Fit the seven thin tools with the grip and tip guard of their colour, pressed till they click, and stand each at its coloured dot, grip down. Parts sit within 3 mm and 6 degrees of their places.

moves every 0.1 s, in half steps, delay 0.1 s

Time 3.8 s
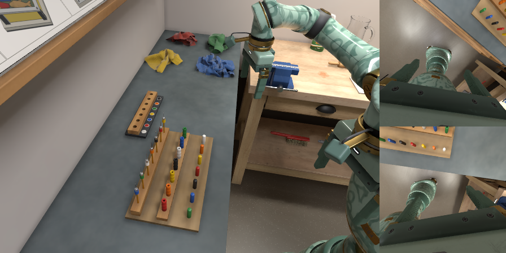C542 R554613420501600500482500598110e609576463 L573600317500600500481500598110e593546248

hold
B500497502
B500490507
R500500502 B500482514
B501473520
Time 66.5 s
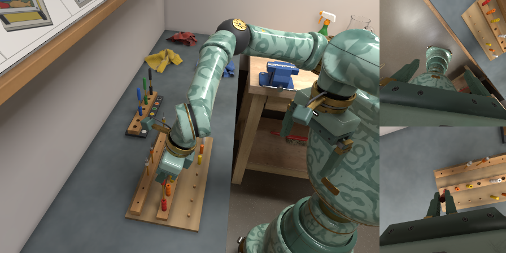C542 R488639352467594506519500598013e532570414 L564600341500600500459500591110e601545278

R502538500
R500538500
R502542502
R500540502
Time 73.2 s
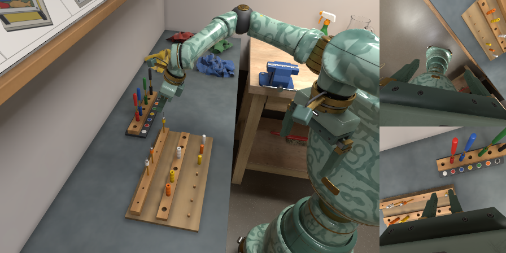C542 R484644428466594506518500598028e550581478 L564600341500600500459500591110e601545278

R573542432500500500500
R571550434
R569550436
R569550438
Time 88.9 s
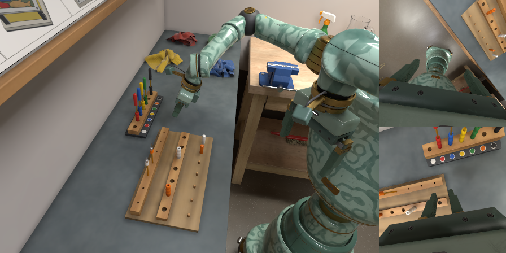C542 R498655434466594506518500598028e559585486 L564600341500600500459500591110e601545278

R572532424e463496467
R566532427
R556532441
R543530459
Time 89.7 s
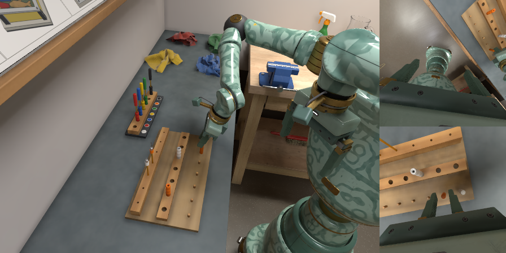C542 R519667412467594507519500598028e546587474 L564600341500600500459500591110e601545278

hold
R502506498
R504516496
R504530498
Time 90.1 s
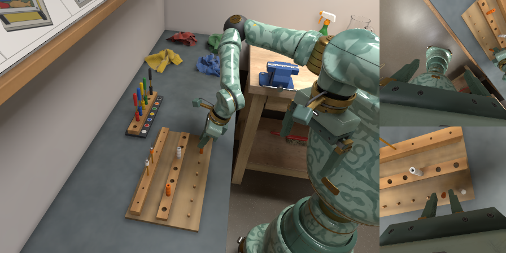C542 R519668411467594506519500598028e546587474 L564600341500600500459500591110e601545278

R502540500
R502536500
R502526500
R502514500
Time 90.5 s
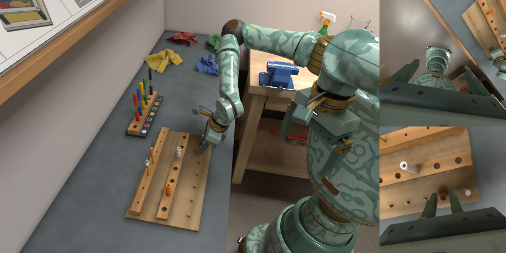C542 R520676411467594506519500598028e545591471 L564600341500600500459500591110e601545278

hold
hold
R500498500500500502471
hold
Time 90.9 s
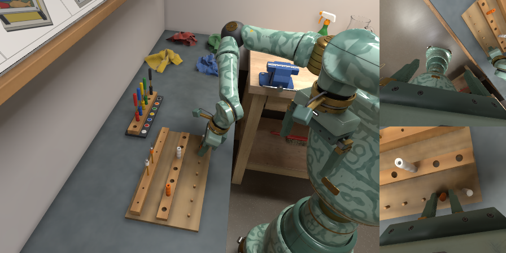C542 R520678411467594506519500598028e544591471 L564600341500600500459500591110e601545278

hold
hold
hold
hold
R500480500
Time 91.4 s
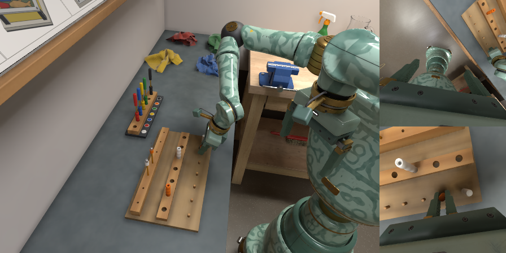C542 R520678411466594506519500598013e544592471 L564600341500600500459500591110e601545278

R496460498
R481448491e500474502
R461440483e491464491
R438438473500500498500
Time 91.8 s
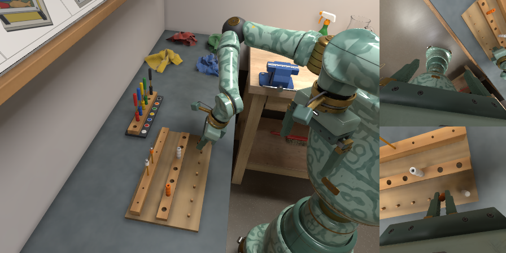C542 R517669410466594506518500598013e545588472 L565600341500600500459500591110e601545278

R423438468
R419438466
R417438466
R415436465
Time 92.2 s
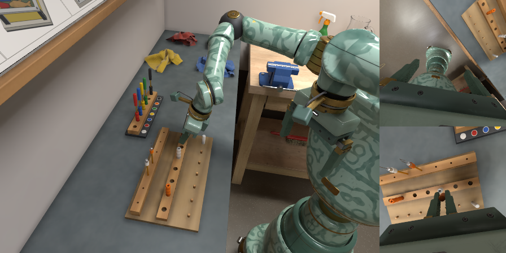C542 R500655403467594506518500598012e541582465 L564600341500600500459500591110e601545278

R417440464
R425450466
R434464471
R452486482
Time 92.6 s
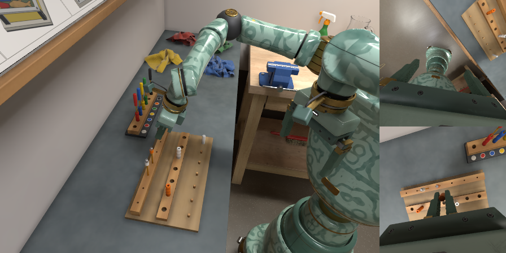C542 R482643395467594507518500598012e536577454 L564600341500600500459500591110e601545278

R473506490
R490510497
R498504500
hold
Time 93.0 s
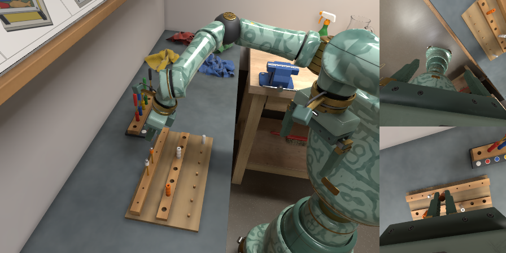C542 R476644393466594507518500598012e533578449 L564600341500600500459500591110e601545278

hold
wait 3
R502502502
hold
hold
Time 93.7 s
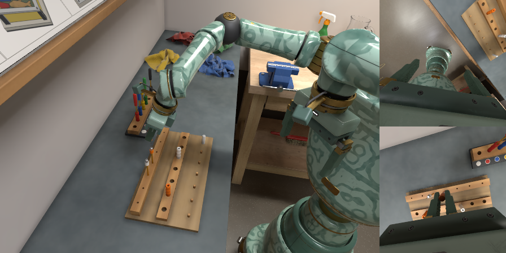C542 R476644393466594507518500598012e533578449 L564600341500600500459500591110e601545278

hold
R500496500498500498500
R500494500498500494500
R502498500
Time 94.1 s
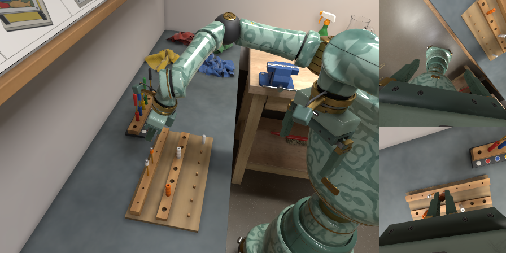C542 R476644393467594506519500598012e534578449 L564600341500600500459500591110e601545278

R502504498500500496500
R500506500
R500504500
R502504500
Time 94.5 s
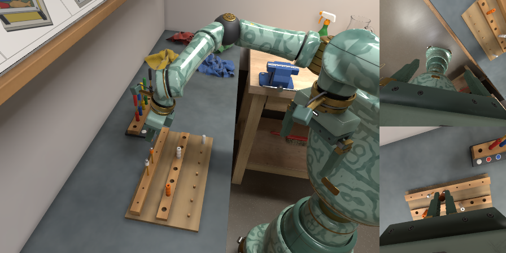C542 R476645393470595506518500598012e533578448 L564600341500600500459500591110e601545278

hold
hold
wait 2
R500506500
R500512500
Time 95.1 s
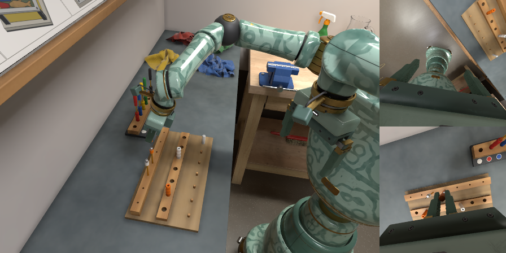C542 R476645393470595506518500598012e533579448 L564600341500600500459500591110e601545278

R500526500
R502538500
R502534500
R500528502
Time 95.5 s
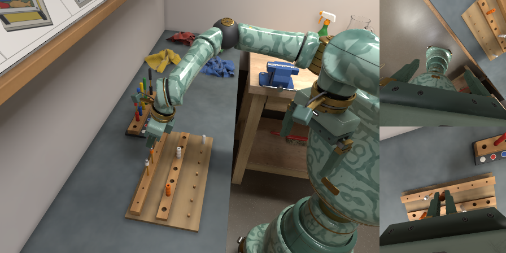C542 R476652393470595506518500598012e533581448 L564600341500600500459500591110e601545278

R500528500e498510494
R502530500e497506492
R504526502e500506498
hold
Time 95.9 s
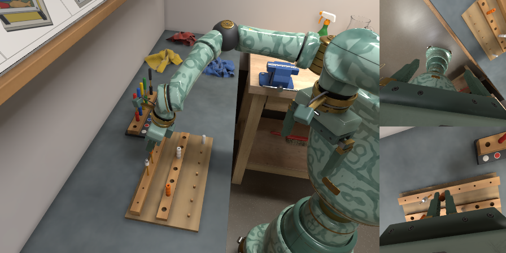C542 R476655393468595505519501598012e532583447 L565600341500600500459499591110e601545278

hold
hold
R502512502
R502504504500500496515
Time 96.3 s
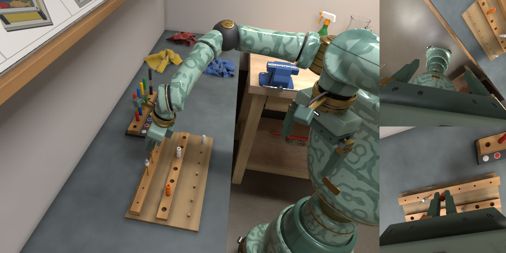C542 R476655393468595505518501598012e532583447 L565600341500600500459500591110e601545278

R502502502
hold
R502494500
hold
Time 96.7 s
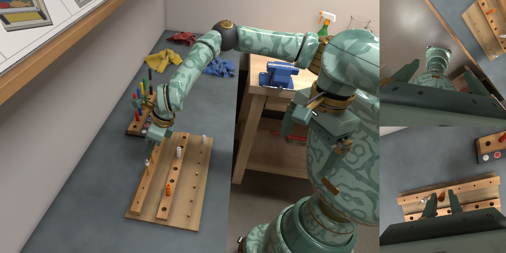C542 R476656393470595505518500598027e532583447 L564600341500600500459500591110e601545278

R500494500500500504500
R498490500503500508472
hold
R502496500
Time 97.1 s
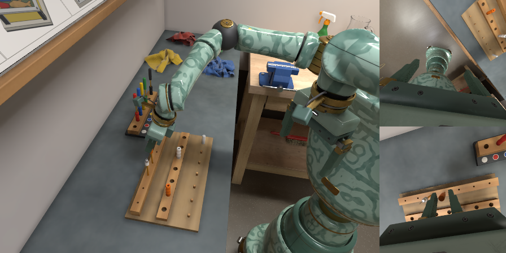C542 R476654393467594506518500598014e533582447 L564600341500600500459500591110e601545278

hold
hold
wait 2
R500484500
R500468500
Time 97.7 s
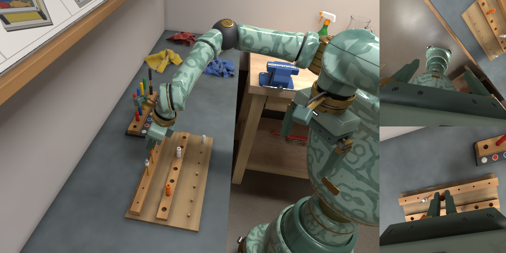C542 R476654393466594506518500598012e533582447 L564600341500600500459500591110e601545278

R502448500
R504436498
R509444487
R516460473
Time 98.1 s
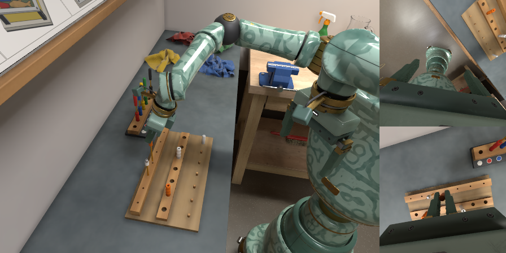C542 R476646393466594506518500598012e533577449 L564600341500600500459500591110e601545278

R526472450500500500500
R535482429
R542484418
R544486418
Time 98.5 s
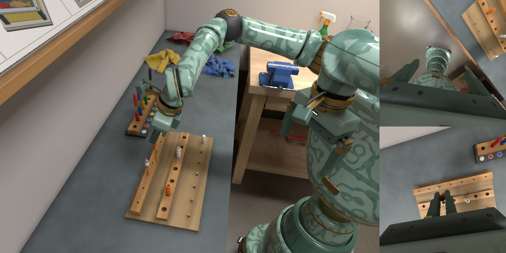C542 R481637383466594506518500598012e532573442 L564600341500600500459500591110e601545278

R539490429
R530496444
R521504462
R512510479
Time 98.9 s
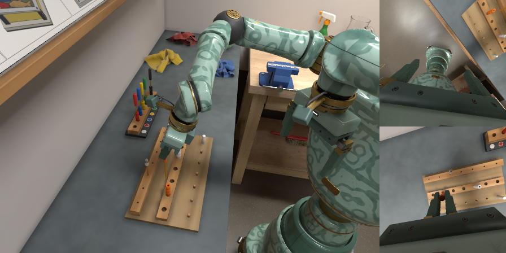C542 R489635367466594507519500598012e531570430 L564600341500600500459500591110e601545278

R505508492
R500504498
hold
R502500502
